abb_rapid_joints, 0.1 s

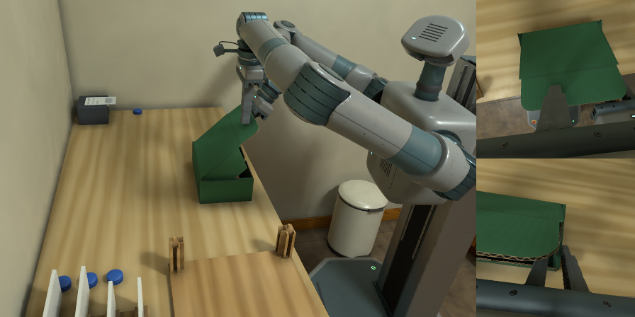R joints 113 45 -103 135 -113 77 -93, 574 -171 103, 58 8 -81, 13 -99 0, 22. L joints 118 11 -90 87 118 -96 85, 548 -35 229, 0 0 -100, 12 -99 0, 0. Torso joints 521. Base. Camera 662 1001 711, -8 -86 -51, -100 6 7
T_ROB_R: MoveAbsJ [112.8,45.4,-102.5,135.5,-112.7,77.2,-93.1], vmax, fine, tool0;
T_ROB_R: g_MoveTo 21.9;
T_ROB_L: MoveAbsJ [118.4,10.7,-90.2,87.4,117.5,-96.0,85.2], vmax, fine, tool0;
T_ROB_L: g_MoveTo 0.0;
Set_torso [521.5];
Set_base [0.0,0.0,0.0];

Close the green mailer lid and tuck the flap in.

T_ROB_R: MoveAbsJ [116.6,46.9,-100.2,137.8,-107.3,79.0,-93.6], vmax, fine, tool0;
T_ROB_L: MoveAbsJ [118.4,10.7,-90.2,87.5,117.5,-96.0,85.2], vmax, fine, tool0;
